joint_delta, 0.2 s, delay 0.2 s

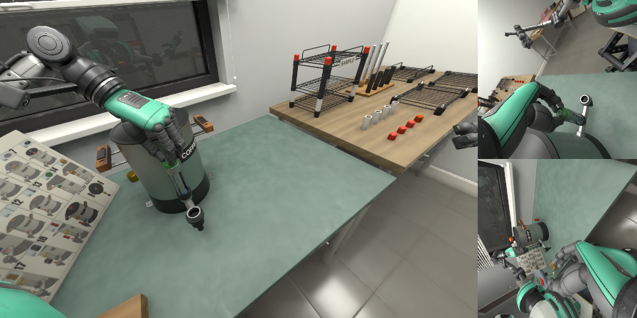R joints 68 49 -21 83 -51 103 -99, 497 -204 1046, -54 82 15, 41 42 -81, 30, tips 15 24 124, 23 69 126, 6 69 125, -10 40 66, -21 39 60. L joints 53 86 -14 114 128 -86 -52, 413 285 973, 5 -4 -100, -10 99 -4, 10, tips 14 -35 124, 24 -60 126, 6 -58 124, -10 -40 66, -21 -39 60. Torso joints 136. Base. Head 20 24. Camera 206 30 1180, 71 31 -63, 33 -94 -9

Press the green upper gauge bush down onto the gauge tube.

R509525503523475491509504t500498500i501502499m500503500r500500500l500500500 L501495498500497495503506t502504501i500501500m501494503l500500500 B500500500 E500500
